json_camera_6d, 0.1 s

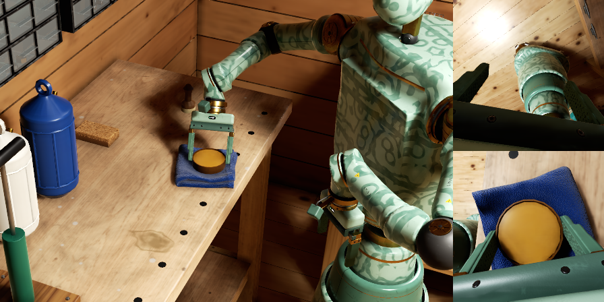R -46 18 1933, -9 100 2, -99 -9 5, 89. L 246 210 1638, -4 82 57, -40 -53 74, 110. Camera 1152, 4 -82 -57
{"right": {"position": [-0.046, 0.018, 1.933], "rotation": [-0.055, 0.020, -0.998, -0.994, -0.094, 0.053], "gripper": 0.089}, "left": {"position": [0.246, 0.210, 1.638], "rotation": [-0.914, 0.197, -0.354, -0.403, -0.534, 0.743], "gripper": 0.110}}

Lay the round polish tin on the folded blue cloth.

{"right": {"position": [-0.046, 0.017, 1.933], "rotation": [-0.056, 0.020, -0.998, -0.994, -0.092, 0.054], "gripper": 0.079}, "left": {"position": [0.246, 0.210, 1.638], "rotation": [-0.914, 0.197, -0.354, -0.403, -0.534, 0.743], "gripper": 0.110}}
